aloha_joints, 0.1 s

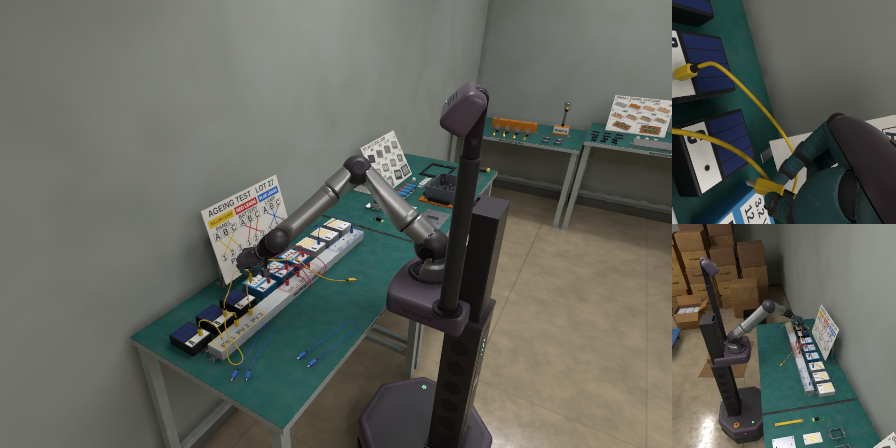R joints -5 52 45 88 81 -48 -120, 623 276 142, 24 -37 -90, 87 50 4, 0, tips 16 36 124, 16 57 126, 6 45 63, -10 43 56, -22 42 51. Torso joints 687. Base. Camera -325 1212 1040, 47 -75 -47, -85 -53 0
[-0.079, 0.908, 0.788, 1.529, 1.422, -0.840, -2.102, 0.00, 0.016, 0.036, 0.124, 0.016, 0.057, 0.126, 0.006, 0.045, 0.063, -0.010, 0.043, 0.056, -0.022, 0.042, 0.051, 0.687, 0.000, 0.000, 0.000]

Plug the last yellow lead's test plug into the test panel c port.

[-0.176, 1.014, 0.738, 1.411, 1.402, -0.890, -2.140, 0.00, 0.017, 0.052, 0.119, 0.019, 0.040, 0.120, 0.006, 0.045, 0.063, -0.011, 0.042, 0.056, -0.022, 0.042, 0.051, 0.687, 0.000, 0.000, 0.000]
